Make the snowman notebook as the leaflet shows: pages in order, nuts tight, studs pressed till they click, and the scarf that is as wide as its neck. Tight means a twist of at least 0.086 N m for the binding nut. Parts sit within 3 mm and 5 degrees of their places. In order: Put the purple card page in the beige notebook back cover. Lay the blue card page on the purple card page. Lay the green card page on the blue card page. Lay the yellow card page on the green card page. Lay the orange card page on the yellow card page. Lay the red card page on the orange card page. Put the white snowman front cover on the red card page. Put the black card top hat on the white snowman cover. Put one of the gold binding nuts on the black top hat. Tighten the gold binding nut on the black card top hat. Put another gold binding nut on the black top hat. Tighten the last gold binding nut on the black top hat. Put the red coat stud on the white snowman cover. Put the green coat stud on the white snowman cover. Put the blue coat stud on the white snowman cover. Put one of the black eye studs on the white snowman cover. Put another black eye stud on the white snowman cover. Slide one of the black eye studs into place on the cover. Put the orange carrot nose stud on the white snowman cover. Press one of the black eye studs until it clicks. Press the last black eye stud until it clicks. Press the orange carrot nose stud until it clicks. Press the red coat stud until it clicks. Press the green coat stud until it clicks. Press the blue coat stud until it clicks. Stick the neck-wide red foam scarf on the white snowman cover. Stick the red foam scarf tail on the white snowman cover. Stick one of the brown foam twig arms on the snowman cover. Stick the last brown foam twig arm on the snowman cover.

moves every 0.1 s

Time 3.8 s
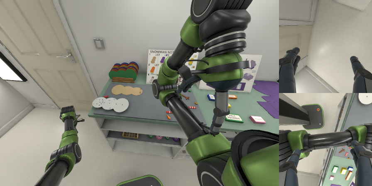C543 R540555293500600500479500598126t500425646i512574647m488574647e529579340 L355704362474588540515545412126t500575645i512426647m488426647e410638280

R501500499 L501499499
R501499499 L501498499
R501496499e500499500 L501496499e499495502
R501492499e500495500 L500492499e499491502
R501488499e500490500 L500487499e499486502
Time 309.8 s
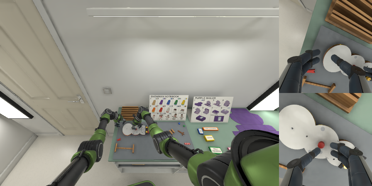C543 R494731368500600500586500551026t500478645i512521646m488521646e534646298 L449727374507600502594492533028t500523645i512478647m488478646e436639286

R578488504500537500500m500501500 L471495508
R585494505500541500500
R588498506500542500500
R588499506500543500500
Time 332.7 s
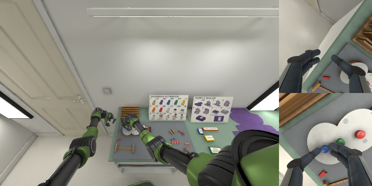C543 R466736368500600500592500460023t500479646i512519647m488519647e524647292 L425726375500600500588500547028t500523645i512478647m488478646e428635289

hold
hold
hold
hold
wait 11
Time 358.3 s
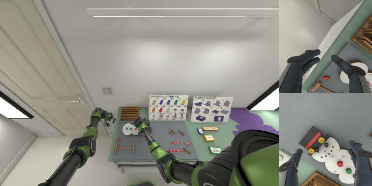C543 R511731361500600500429501430126t500427646i512571648m488570648e537658273 L425726375500600500588500547028t500523645i512478647m488478646e427635289

hold
R504499496500507500500t500504500i500497500m500496500
R509500491500515500500t500512500i500489500m500488500
R519500482499530500500t500512500i500489500m500488500
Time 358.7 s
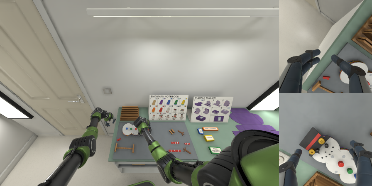C543 R512731361500600500425500434121t500430646i512569647m488568647e537658273 L425726375500600500588500547028t500523645i512478647m488478646e427635289

R527501474499544501500t500511499i500490499m500489499
R534501467499556501500t500511499i500490499m500489499
R537500464500562502500t500512500i500489500m500488500
R539499463503565504500t500513500i500488500m500487500
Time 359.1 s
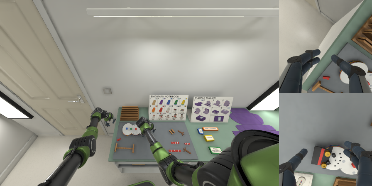C543 R521731352498600500402498480092t500445645i512555647m488553646e540659271 L425726375500600500588500547028t500523645i512478647m488478646e427635289

R540499462506565507500t500513496i500488498m500487495
R540500461510565509500t500512492i500488494m500488491
R540500460512564511500t500514485i500488488m500486485
R540499459511564511500t500512487i500487486m500489488
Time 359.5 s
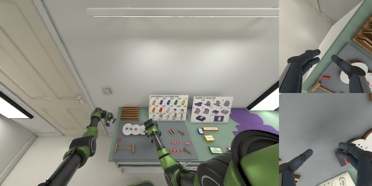C543 R533731341493599513412488547059t500462638i512539641m488536638e546662260 L425726375500600500588500547028t500523645i512478647m488478646e427635289

R540499459510564512500t500511492i500489490m500489493
R539499460507565513500t500510497i500489495m500490498
R539500460506565514500t500506499i500490498m500495499
R539500461503566514500t500505500i500494500m500495500
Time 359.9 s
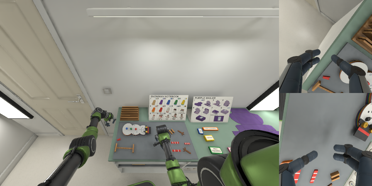C543 R545731329493596528465472589033t500474630i512525631m488524631e550662244 L425726375500600500588500547028t500523645i512478647m488478646e427635290

R539500461501566513500t500505500i500495500m500496500
R538500461498566513500t500504498i500498499m500497499
R537503461496565512500t500502500i500498500m500498500
R536509464491562510500t500503499i500497499m500497499
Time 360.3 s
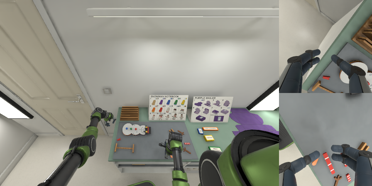C543 R557732318500595530535472589025t500479629i512521630m488521630e546661233 L425726376500600500588500547028t500523645i512478647m488478646e427635290

R533516468487557509500t500499501i500500501m500500501
R526518475485545508500t500500501i500499500
R519516483486532506500
R511510490490519504500
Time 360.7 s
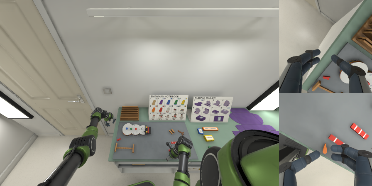C543 R566737309503599515579488561024t500479630i512520631m488520631e543661234 L425726376500600500588500547028t500523645i512478647m488478646e427635290

hold
hold
R500500498
hold
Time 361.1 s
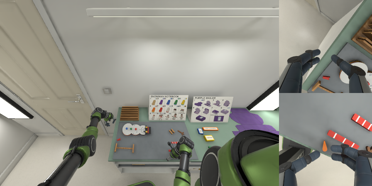C543 R568738308503599510584492554024t500479630i512520631m488520631e543661236 L425726375500600500588500547028t500523645i512478647m488478646e427635290

hold
hold
hold
R500505499497500501500
R500510500495500501500
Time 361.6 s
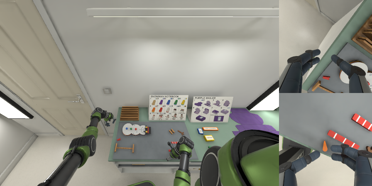C543 R568738308503600509584493554024t500479630i512520631m488520631e543661236 L425726375500600500588500547028t500523645i512478647m488478646e427635290

R499516500492501502500
R499519501492501502500
R499518500494501502500
R500514500
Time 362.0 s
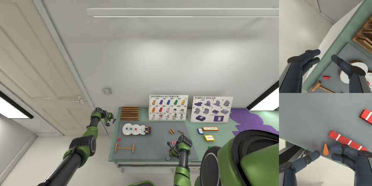C543 R567744308501600501584499554024t500479630i512520631m488520631e546662242 L425726375500600500588500547028t500523645i512478647m488478646e427635290

hold
R500503499
hold
Rt500504500i500496500m500495500
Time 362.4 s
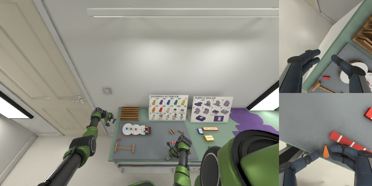C543 R567746308500600500584500554024t500479629i512520631m488520631e547662243 L425726376500600500588500547028t500523645i512478647m488478646e427635290

Rt500505500i500495500
Ri500495500m500494499
Rt500505501i500495500m500494500
Rt500504501i500495500m500495500
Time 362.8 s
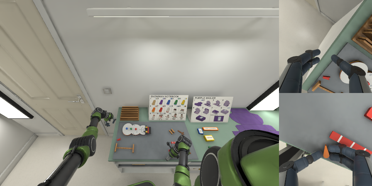C543 R567746308500600500584500554013t500485629i512514631m488514631e547662243 L425726376500600500588500547028t500523645i512478647m488478646e427635290

Rt500504501i500495500m500495500
Rt500499500i500495500m500499500
Rt500501500i500499500m500499499
Rt500503498i500499498m500497498
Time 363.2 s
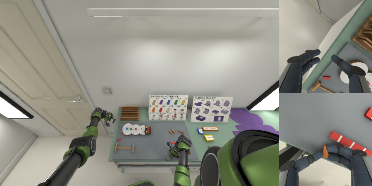C543 R567746308500600500584500554008t500486629i512510631m488512631e547662243 L425726376500600500588500547028t500523645i512478647m488478646e427635290

Rt500504498i500499498
hold
hold
Rt500502499i500499500
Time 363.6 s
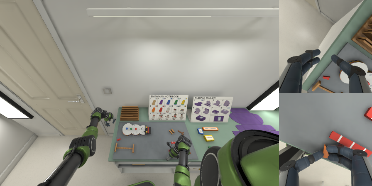C543 R567746308500600500584500554007t500487629i512511630m488512631e547662243 L425726376500600500588500547028t500523645i512478647m488478646e427635290

Rt500501500m500499500
Rt500499500i500501500m500501500
Rt500497500i500502500m500502500
Rt500496500i500504500m500504500
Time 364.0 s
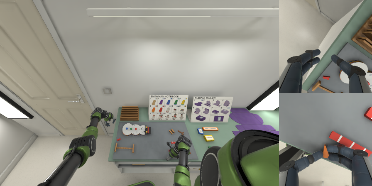C543 R567746308500600500584500554010t500486628i512512630m488514631e547662243 L425726375500600500588500547028t500523645i512478647m488478646e427635290

Rt500496500i500504500
hold
hold
R500499499t500498501
R500494499501500500500
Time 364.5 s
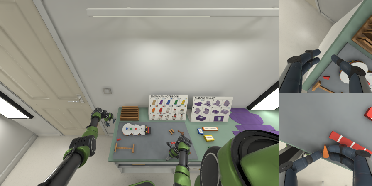C543 R567746308500600500584500554016t500482629i512515630m488516631e547662243 L425726375500600500588500547028t500523645i512478647m488478646e427635290

R500487499503500499500
R500476498507500498500t500500501i500501500m500501500
R500470498510500497500t500501500
R499474497i500501500
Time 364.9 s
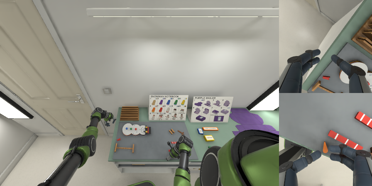C543 R567739308502600507584494554017t500482629i512516630m488517631e545662238 L425726375500600500588500547028t500523645i512478647m488478646e427635290

Ri500501500
hold
hold
hold
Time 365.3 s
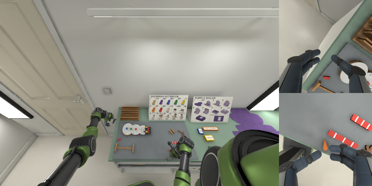C543 R567736308503599510584492553018t500482629i512517630m488517631e543661236 L425726376500600500588500547028t500523645i512478647m488478646e427635290

hold
Rt500499501
Rt500493507i500507506m500506506
Rt500475516i500524515m500524515
Rt500456517i500544517m500544517
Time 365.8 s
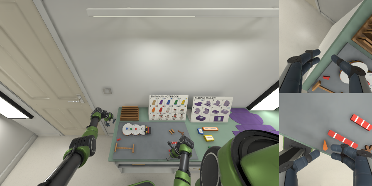C543 R567736308503599510584492554033t500474637i512524637m488524638e543661236 L425726376500600500588500547028t500523645i512478647m488478646e427635290

Rt500454510i500549510m500549509
Rt500469502
Rt500484497i500517497m500517497
Rt500493498i500505498
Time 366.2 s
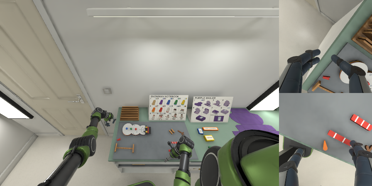C543 R567736308503599510584492554126t500429647i512572648m488572647e543661236 L425726375500600500588500547028t500523645i512478647m488478646e427635290

hold
R500499500501499500500t500503500i500497500m500496500
R497495503504495499500t500512500i500488500m500488500
R492489508508490497500i500488500m500488500
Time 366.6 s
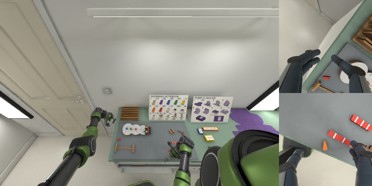C543 R567736308503599511583492554121t500431646i512569647m488568647e543661235 L425726376500600500588500547028t500523645i512478647m488478646e427635290

R482482518514478495500t500510499i500489499m500489499
R472478528517467494500t500510500i500489500m500489500
R463480539516455492500t500511500i500488500m500488500
R457486547513447491500t500511500i500488500m500488500
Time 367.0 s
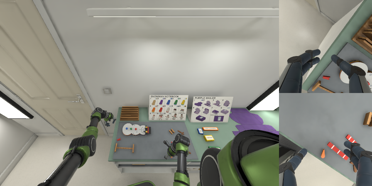C543 R560731316504596526563477574093t500444646i512554647m488554647e545661232 L425726376500600500588500547028t500523645i512478647m488478646e427635290

R453492554509442490500t500511500i500488500m500488500
R450496557506440489500t500511500i500488500m500488500
R449498558503439487500t500511500i500488500m500488500
R448498558501439485500t500511500i500488500m500488500
